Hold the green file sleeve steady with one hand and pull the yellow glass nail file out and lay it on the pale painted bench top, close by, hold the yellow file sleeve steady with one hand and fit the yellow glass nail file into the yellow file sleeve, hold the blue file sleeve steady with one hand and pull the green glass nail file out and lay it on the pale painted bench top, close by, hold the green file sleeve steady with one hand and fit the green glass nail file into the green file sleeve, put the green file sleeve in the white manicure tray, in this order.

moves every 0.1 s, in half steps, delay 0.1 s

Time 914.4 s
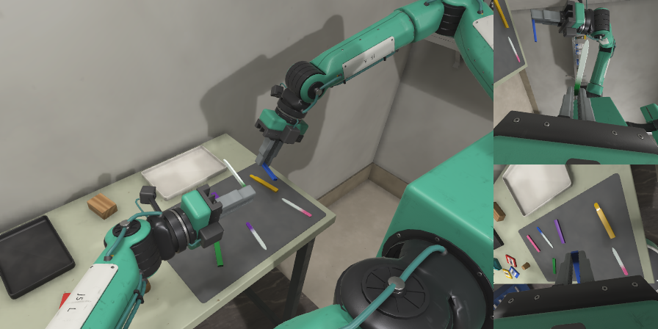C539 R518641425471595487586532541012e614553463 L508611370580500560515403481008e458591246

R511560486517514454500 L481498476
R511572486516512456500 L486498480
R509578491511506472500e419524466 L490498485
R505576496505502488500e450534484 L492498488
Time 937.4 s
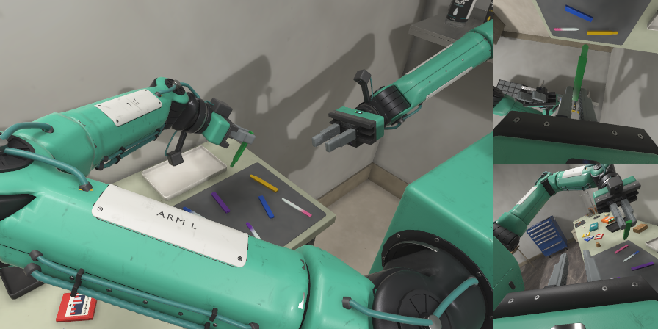C539 R545608405421509439443526578027e667563468 L506618421570564533453505588012e451554315

L440562550484518550500e531480596
L438562550486516549500e528500593
L438562550486516549500e530510592
L436560551487518551500e534514592
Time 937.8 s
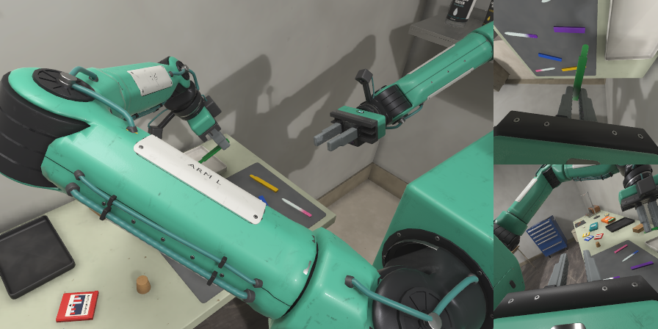C539 R545608405421509439443526578027e667563468 L492631432545588516464501593012e457552335

R502498499 L438558550489518550500e536522592
L438560550488518548500e537534589
L437566549488518548500e536550592
L450574540490514538500e529556573
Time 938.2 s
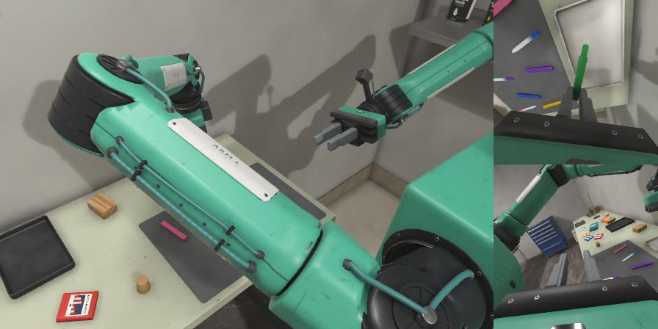C539 R546608405421509439443526578027e668563468 L480643441516599505475500597012e463556349

L473580522495508522500e517558552
L492572506498504510500
L502554499
L504532498
